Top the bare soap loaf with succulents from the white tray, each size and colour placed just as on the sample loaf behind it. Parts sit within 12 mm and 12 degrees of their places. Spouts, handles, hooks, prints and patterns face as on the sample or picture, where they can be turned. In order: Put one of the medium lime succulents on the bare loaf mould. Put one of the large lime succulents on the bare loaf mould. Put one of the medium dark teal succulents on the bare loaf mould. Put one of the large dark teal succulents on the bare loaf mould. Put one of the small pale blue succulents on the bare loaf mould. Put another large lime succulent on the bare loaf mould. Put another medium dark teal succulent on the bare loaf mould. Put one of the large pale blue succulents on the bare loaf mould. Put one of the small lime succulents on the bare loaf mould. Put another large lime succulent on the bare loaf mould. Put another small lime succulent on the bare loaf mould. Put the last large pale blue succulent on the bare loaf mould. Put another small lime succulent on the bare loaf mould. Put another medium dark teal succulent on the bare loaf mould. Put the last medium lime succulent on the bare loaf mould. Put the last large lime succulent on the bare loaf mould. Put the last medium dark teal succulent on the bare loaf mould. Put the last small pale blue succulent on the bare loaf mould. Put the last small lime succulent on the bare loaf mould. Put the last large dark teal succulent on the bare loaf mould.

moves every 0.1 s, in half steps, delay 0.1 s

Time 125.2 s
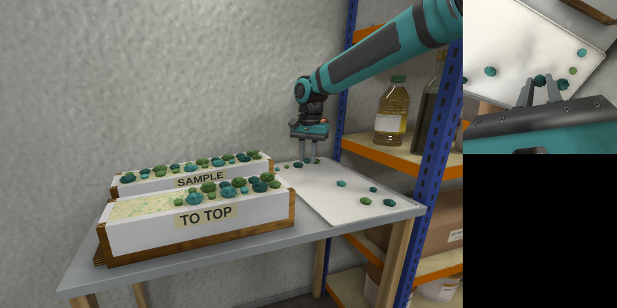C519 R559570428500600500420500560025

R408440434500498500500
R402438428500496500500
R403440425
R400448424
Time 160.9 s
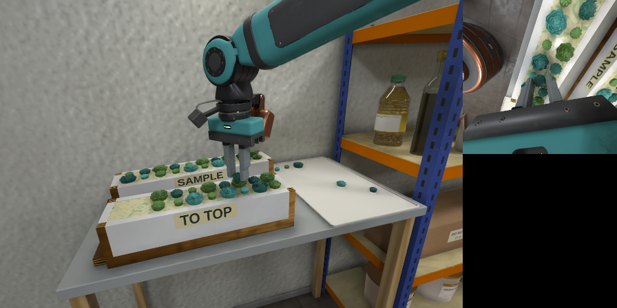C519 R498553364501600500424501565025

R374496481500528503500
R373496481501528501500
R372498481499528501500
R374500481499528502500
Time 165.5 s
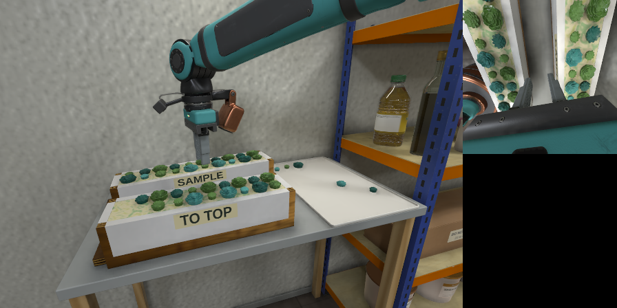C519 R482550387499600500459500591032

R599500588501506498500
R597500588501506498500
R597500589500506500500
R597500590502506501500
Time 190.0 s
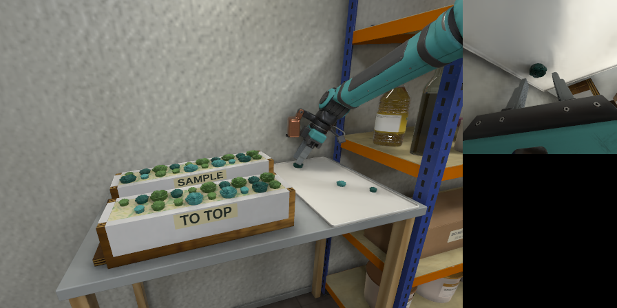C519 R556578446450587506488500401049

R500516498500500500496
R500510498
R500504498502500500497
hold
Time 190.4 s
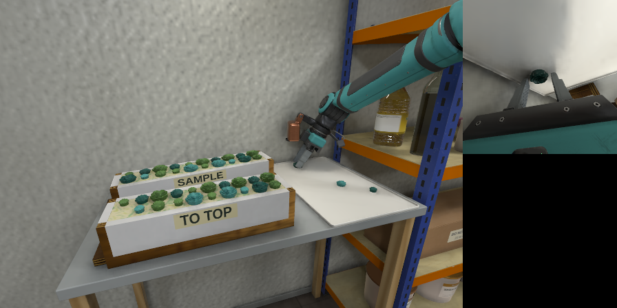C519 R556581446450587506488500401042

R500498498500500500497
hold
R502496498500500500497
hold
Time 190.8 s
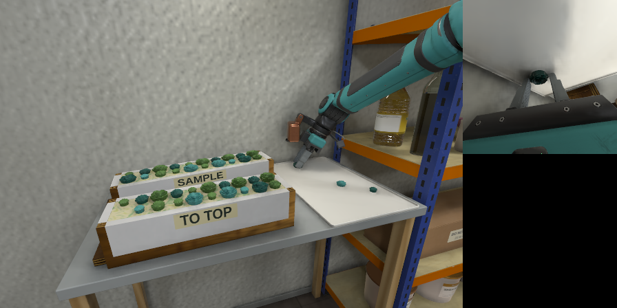C519 R556581446450587506488500401036

R502496498500500500497
hold
R500498500500500500497
hold
hold
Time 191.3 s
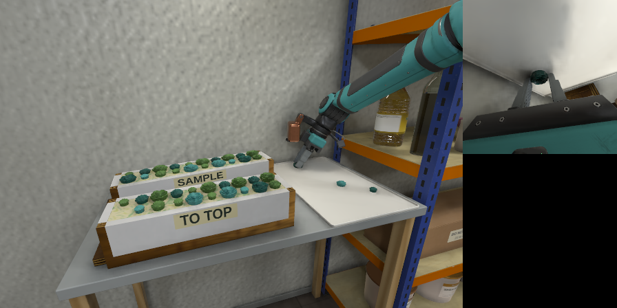C519 R556581446450587506488500401034

R500486498
R500470498
R495446495
R488432487
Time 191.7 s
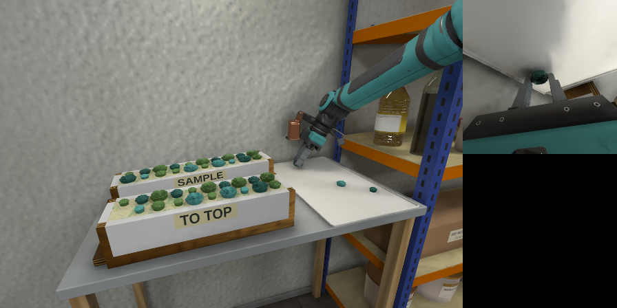C519 R556578446450587506488500401034

R470428471500504500500
R452432456500506500500
R431434438500508500500
R419436427500508500500
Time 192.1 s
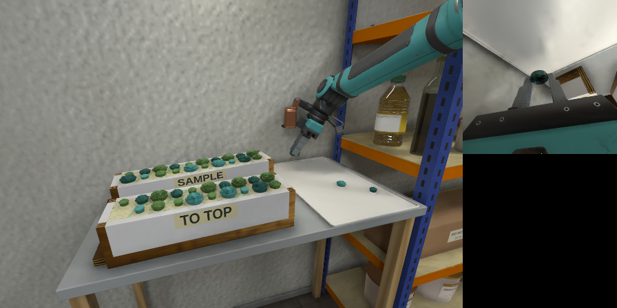C519 R552568442451587507486500401034

R413434423500508500500
R411438420500510500500
R410448419500510500500
R405462415500510502500
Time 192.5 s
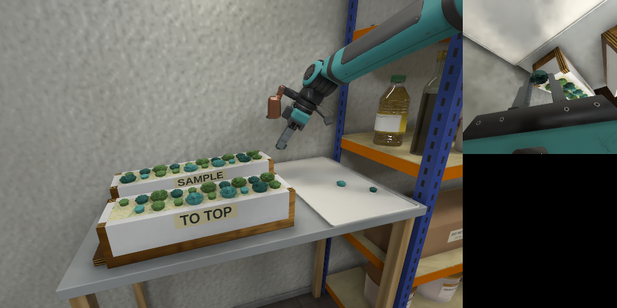C519 R534555427452587510479500402034

R403478413500510502500
R401488412500510502500
R401492412500510500500
R401494411500510500500
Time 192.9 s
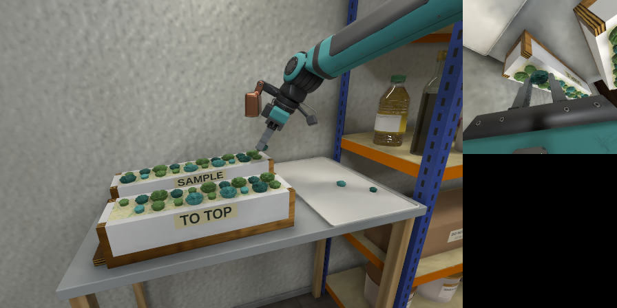C519 R516552412452587514473500404034

R401494410500510500500
R401494411501512502500
R403494410499512503500
R403494411499510503500
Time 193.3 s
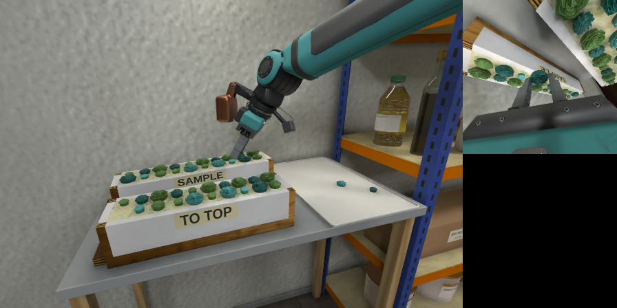C519 R498551396454587517466501406034

R403494410500510500500
R400494410500510500500
R401494411500510500500
R401496412499510503500
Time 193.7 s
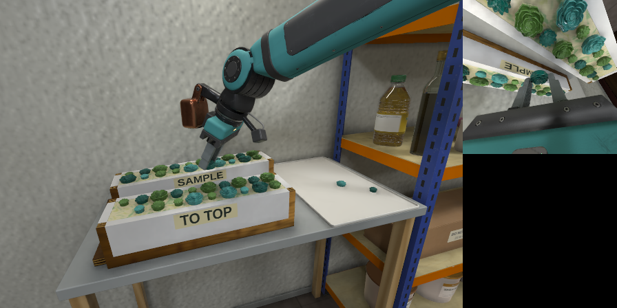C519 R480551379455587520460500408034

R401496411499510503500
R402496409501510502500
R402498410500510500500
R403500412500510500500
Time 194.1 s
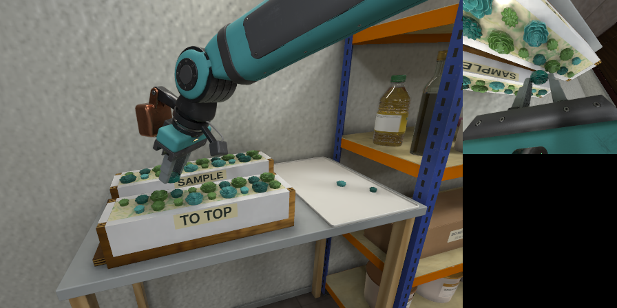C519 R461551363456587523454500411034

R409506419498510501500
R421510427499510503500
R443508445
R464506463501504502500
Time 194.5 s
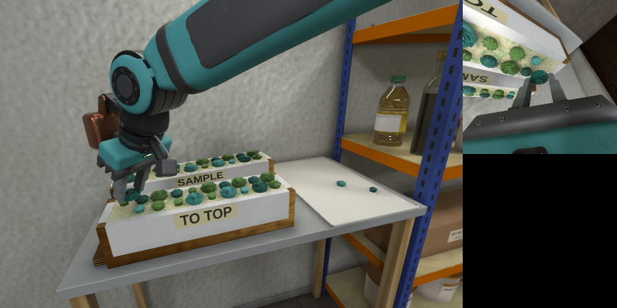C519 R445552349457587526448500415034

R484502482
R496498493500500500500
hold
hold
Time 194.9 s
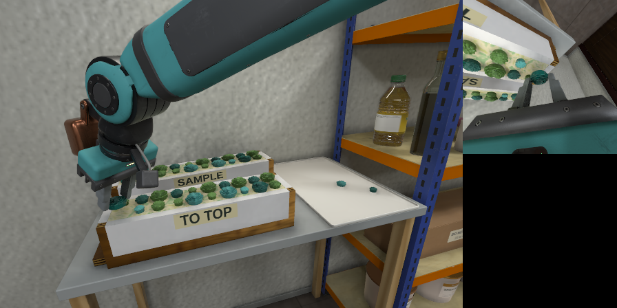C519 R442553346458587527447500415034

R502496499
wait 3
R504496500
hold
hold
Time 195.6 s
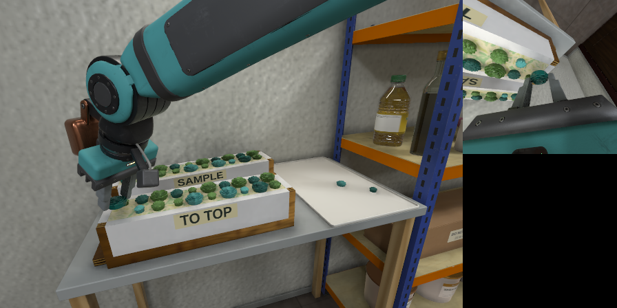C519 R442553346458587526447500415034

R502496499
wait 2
R502506499
R502518499
R502524499
R503522498
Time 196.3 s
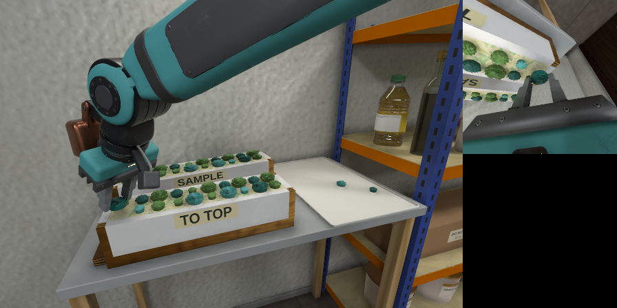C519 R442555346458587526447500415034

R503516498
R502510499500500500508
R502504499
R502500499
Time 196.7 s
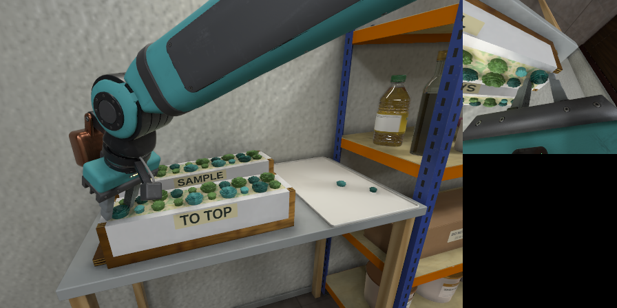C519 R442559346458587526447500415042

hold
hold
R502486499
R502472499
R504450500
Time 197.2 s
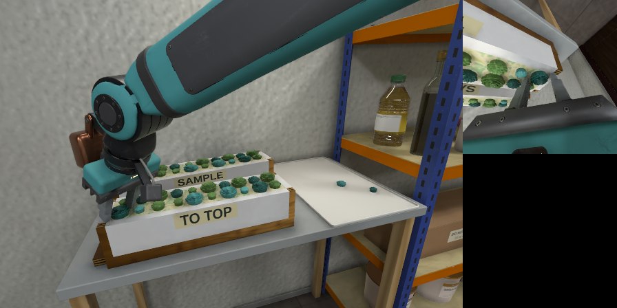C519 R442559346458587526447500415042

R507432500498500497540
R517424504495500492540
R526424507490500485540
R538426512486500478523
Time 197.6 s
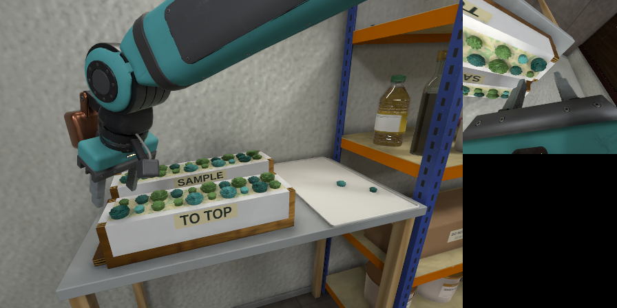C519 R443548347460588525447500415067

R546426514483500473500
R550424516482500471500
R551424518482500471500
R551424518481500469500
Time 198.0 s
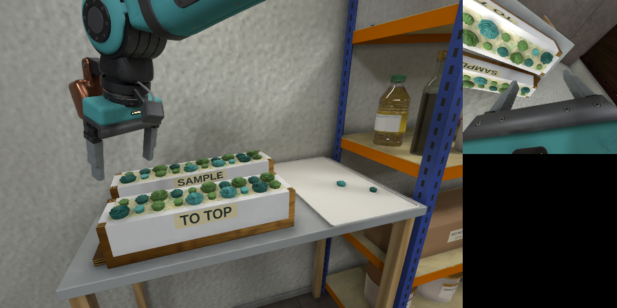C519 R450536349473595516447500415090

R550426516481500469500
R547434515483500473500
R541440512485500476500
R531456509488500481500
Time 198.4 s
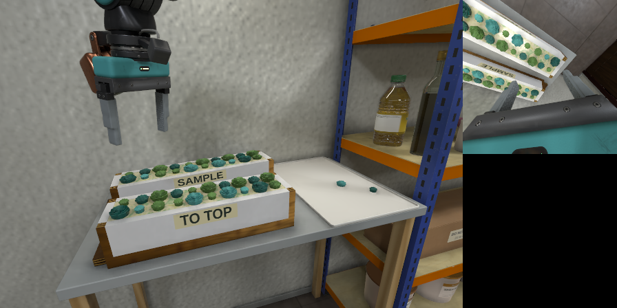C519 R459522353491599505447500415090

R520470506493500488500
R513484502
hold
R503498498501500497500
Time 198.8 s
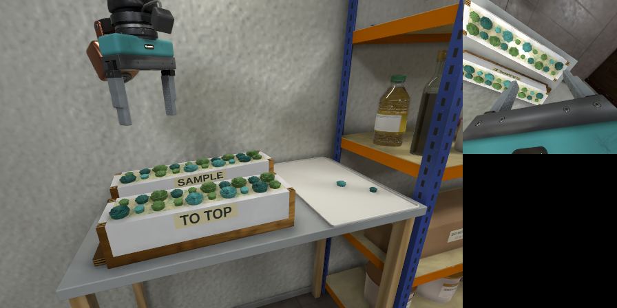C519 R463516354499600500447499415090

hold
hold
hold
hold
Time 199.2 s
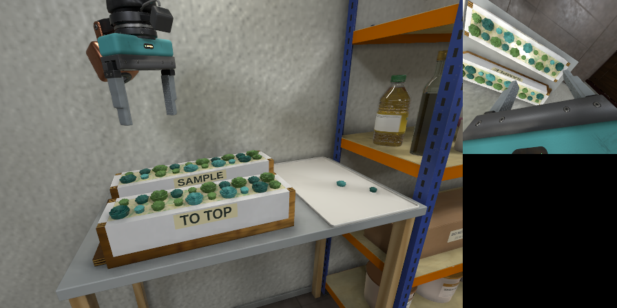C519 R463517354501600500447500415090

hold
hold
hold
hold
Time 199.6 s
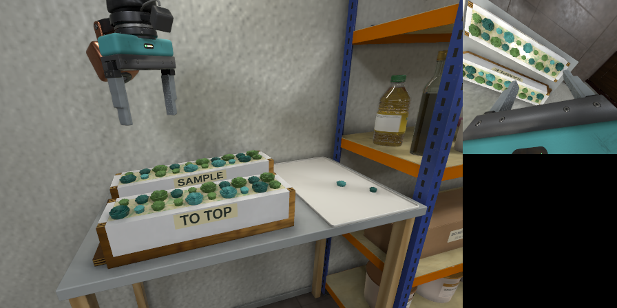C519 R463517354501600500447500415090

hold
hold
hold
hold
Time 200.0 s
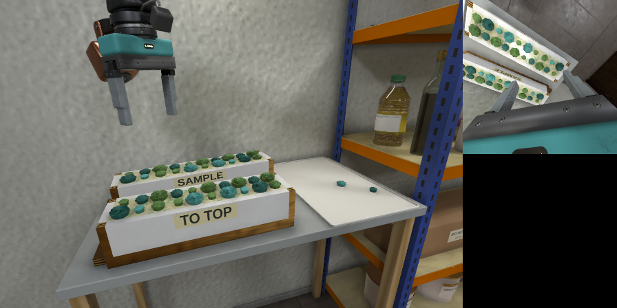C519 R463517354501600500447500415090

done
